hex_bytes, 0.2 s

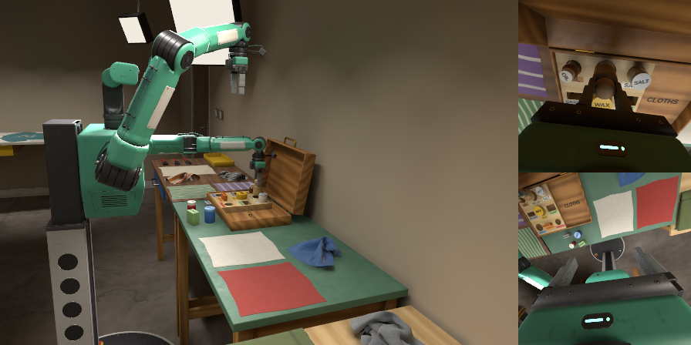R -80 43 1479, 0 100 0, 29 0 -96, 110. L 10 531 1963, -1 100 0, 29 0 -96, 35. Base. Camera 648, 1 24 97, 100 -3 0

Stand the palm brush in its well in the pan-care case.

8008008008008008000008027FF83E80E8097FEB9E800800800
